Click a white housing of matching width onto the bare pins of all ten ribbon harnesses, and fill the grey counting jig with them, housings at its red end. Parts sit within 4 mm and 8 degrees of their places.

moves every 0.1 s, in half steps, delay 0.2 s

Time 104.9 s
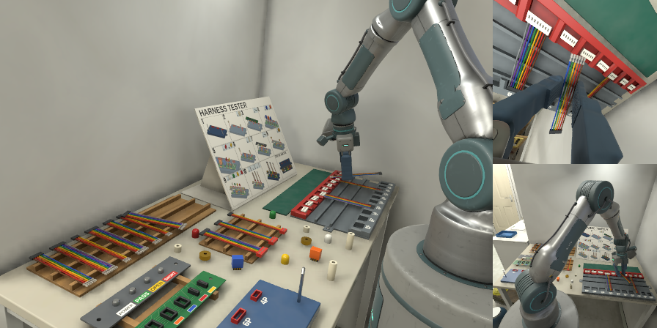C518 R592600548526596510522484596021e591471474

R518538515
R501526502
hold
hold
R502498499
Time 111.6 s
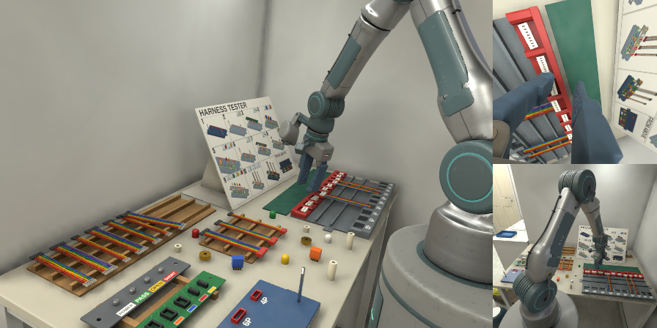C518 R548601524489598519444479580036e582463460

R392498425497432499500
R392496424496432502500
R392498424496430501500
R391498426498430500500
R393500425498432500500
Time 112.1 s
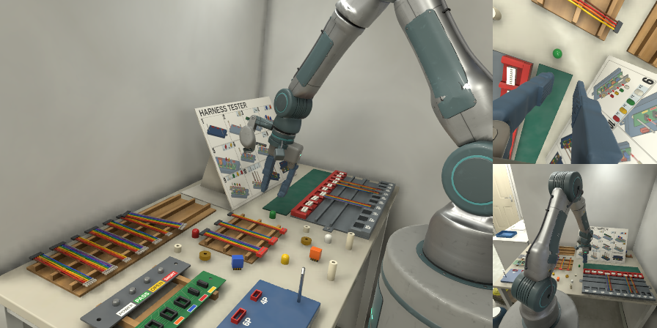C518 R519601504482598507407481532036e569464453

R393498426498432500500
R394500426498432500500
R392502427500432500500
R395502426500432500500
R395504427500434500500
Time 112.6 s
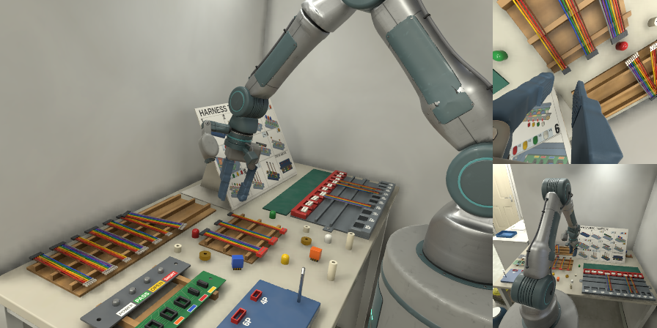C518 R490602485483598495406483470036e555470448

R398506429500436500500
R405510434500438500500
R426514449500452500500
R453518466500470500500
R478512484498486501500
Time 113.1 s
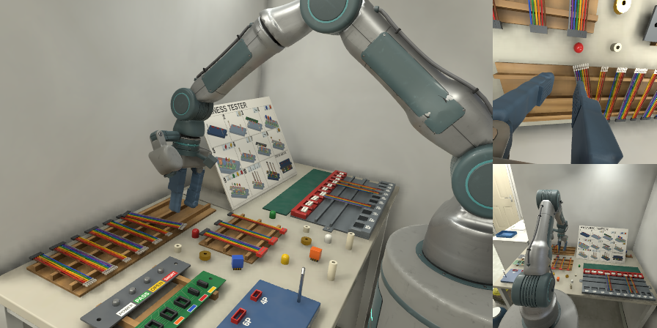C518 R462604467490599488440484421036e537483441

hold
R503498501501500502500
R502498499501500502500
hold
hold
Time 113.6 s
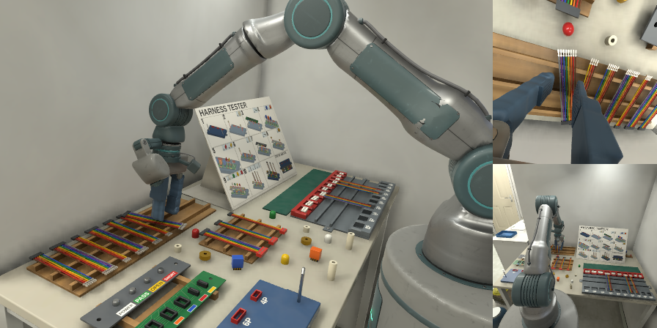C518 R455606462492599486452484414036e532488440

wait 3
R503496501
hold
R503498501
R503498501
hold
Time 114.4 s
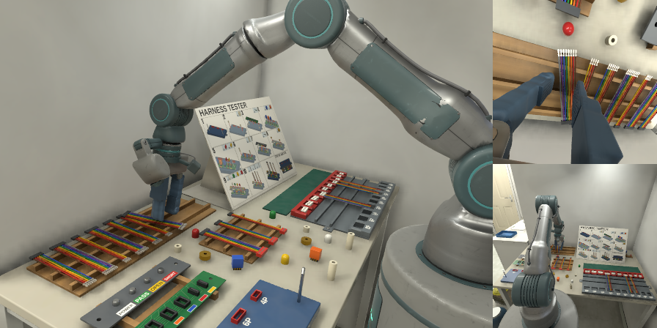C518 R455607462492599486452484414036e532488440

hold
R505482496502490499500
R509470491505478498500
R511486489507470497500
R511510490506468498500
R508516493504478499500
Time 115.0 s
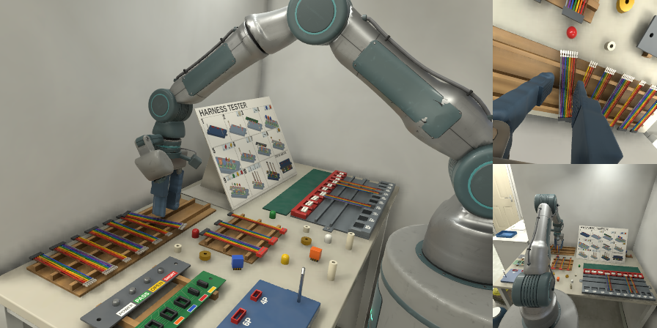C518 R456603461494599488461487409036e533486439

R503504497502490500500
hold
hold
hold
R505502497500516488508
R509506494499532476500
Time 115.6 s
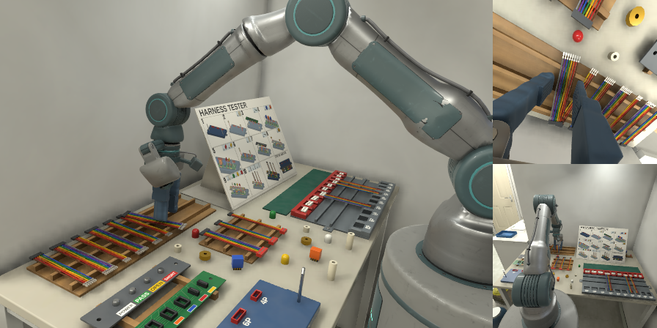C518 R457606460497599490474490404036e532487437

R509510494497532474500
R509510495497526480500
R507506495500516489500
hold
R502496499500500500500
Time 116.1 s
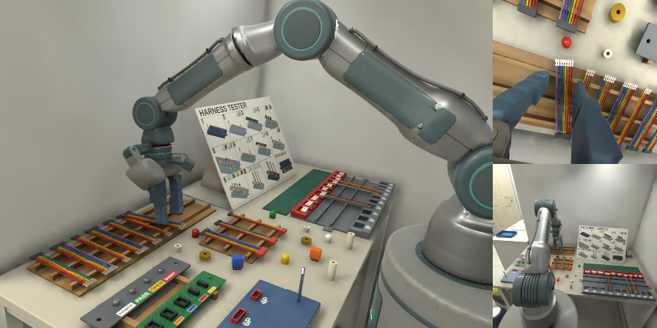C518 R459608459511599487453494412044e527494438

hold
hold
hold
R502502499
R502506499
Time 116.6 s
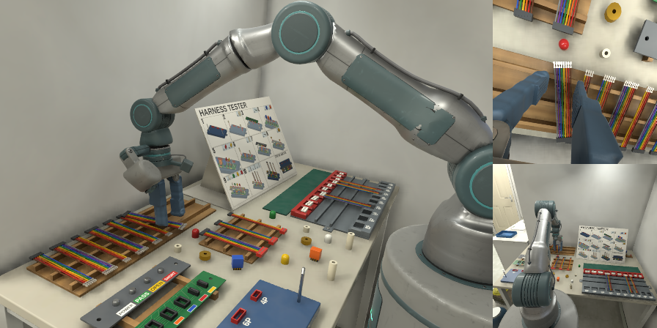C518 R459608459513598487451495413044e527495438

R502508499
R501504502
R500502504
R497500506501500502500
R490502507502500508500
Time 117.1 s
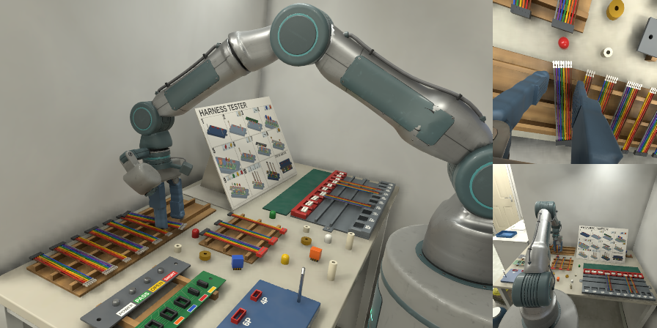C518 R459610459513598487451495413044e526496438

R487502509504500516500
R492504506505500522500
R496508502504500525500
R500504500503502519500
R501500502502502508488
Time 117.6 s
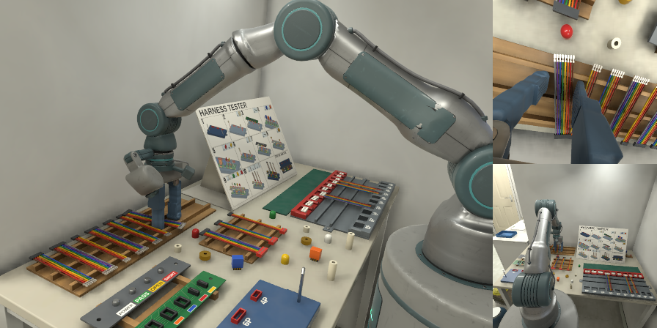C518 R456612461500599490452491413044e528493439

hold
R502500499
hold
hold
hold
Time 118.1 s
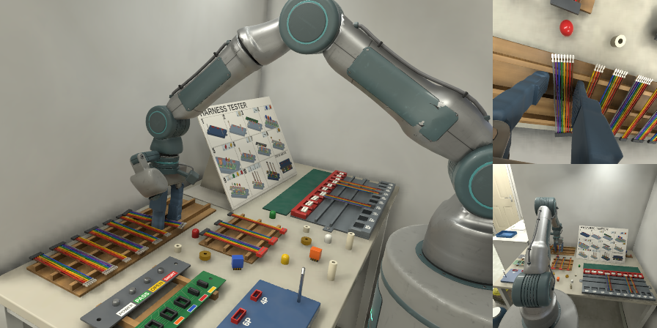C518 R456613461495599491451489413044e530490438

hold
hold
R502496499500500500489
hold
hold
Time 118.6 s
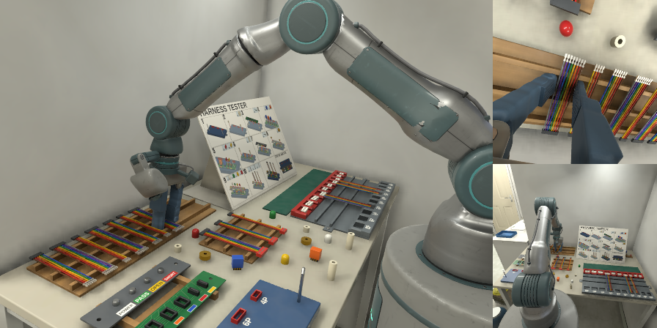C518 R456613461495599491451489413030e530490438

hold
R503496501
R504492503
R504482505
R504468503
R510456502500502500500
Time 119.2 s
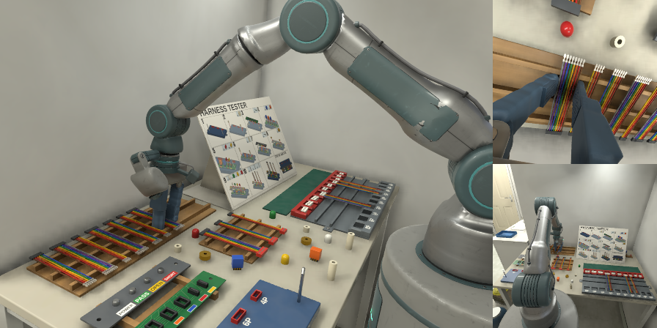C518 R456612461495599491451489413029e530490438

R538452501501516502500
R573454504501532502500
R601464509501546502500
R616478514503556501500
R620488521504562502500
